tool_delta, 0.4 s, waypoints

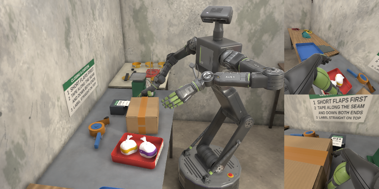R -27 883 1611, -12 79 -60, -98 0 20, 96, tips 9 -11 123, 23 106 124, 6 107 126, -10 40 66, -21 39 60. L 111 594 1124, -69 61 39, 55 9 83, 96, tips 15 13 123, 22 -106 124, 4 -106 125, -13 -107 122, -28 -105 102. Base. Camera 959, -2 45 89, 100 5 0

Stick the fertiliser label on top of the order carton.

R509486507496501506500t512498500i500500500m500500500r500500500l500500500 L500500500501501500500t500500499i500500500m500500501r500501500l500500500 B500500501
